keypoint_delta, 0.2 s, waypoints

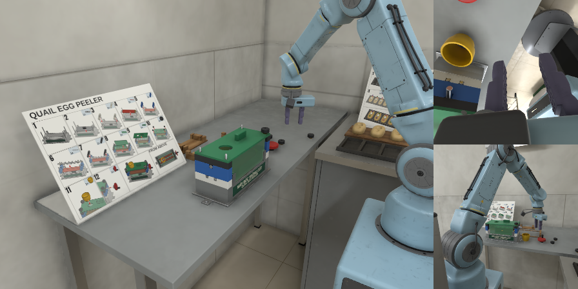R 248 334 1029, 0 100 0, 100 0 -1, 34. Base. Camera 474, 0 38 93, 100 0 0

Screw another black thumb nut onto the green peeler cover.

R520507517503500486498500517
